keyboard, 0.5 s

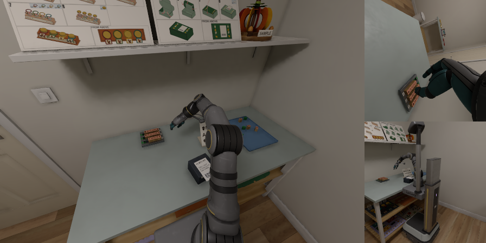R -40 481 558, -27 90 34, -85 -5 -53, 18, tips 12 18 104, 13 61 105, 5 36 62. Base. Camera 676, 0 62 79, 100 0 0

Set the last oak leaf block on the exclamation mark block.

> d42 r13 s16 k2 q25 j1
